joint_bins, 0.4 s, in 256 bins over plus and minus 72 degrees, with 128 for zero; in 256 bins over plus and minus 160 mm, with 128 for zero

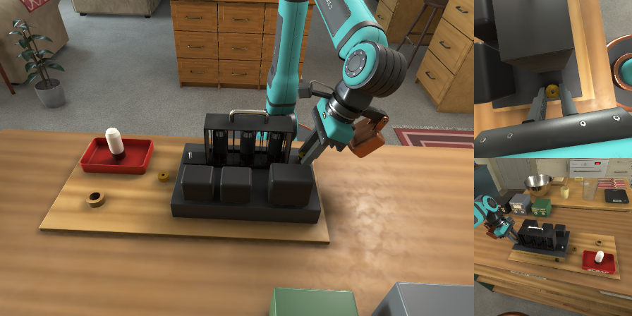R joints -19 -6 110 -23 80 -80, 573 87 82, 7 -38 -92, -97 -23 2, 24. Base. Camera 1117 36 547, -72 -14 -68, -21 98 2

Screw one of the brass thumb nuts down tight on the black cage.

135 137 119 145 148 192 0 128 128 128
